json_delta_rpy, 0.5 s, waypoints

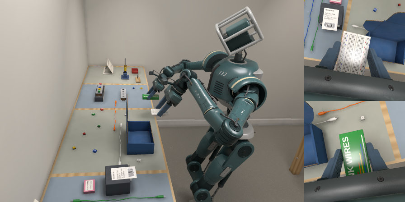R 469 -240 188, 57 -2 -82, -2 -100 1, 47. L 467 229 343, 56 0 -83, 0 -100 0, 54. Base. Camera 628 1209 906, -11 -88 -46, -99 9 6

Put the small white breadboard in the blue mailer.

{"right": {"position": {"x": 0.0, "y": -1.3, "z": -0.3}, "rotation": {"roll": 0.1, "pitch": 0.0, "yaw": 0.0}, "grip": 0.38}, "left": {"position": {"x": 0.0, "y": -2.0, "z": 0.5}, "rotation": {"roll": 0.1, "pitch": 0.0, "yaw": 0.0}, "grip": 0.45}, "base": {"forward": -3.4, "left": 7.3, "turn_left": 0.9}}
